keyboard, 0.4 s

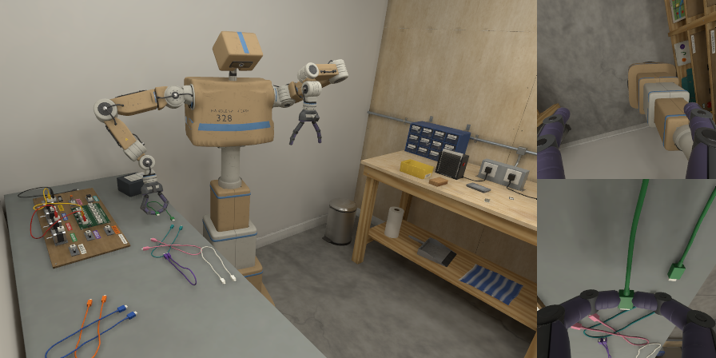R -451 768 1370, 22 93 -29, 81 -1 59, 11, tips 0 -14 129, 0 13 130. L 199 437 1539, 0 100 0, -92 0 -38, 126, tips 0 75 146, 0 -74 147. Base. Camera 814, 2 38 92, 100 -6 0

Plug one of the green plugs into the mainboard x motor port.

R> a12 r92 s28 k1 q14 l3 x11 thumb 0 6 -4 index 0 -8 -6
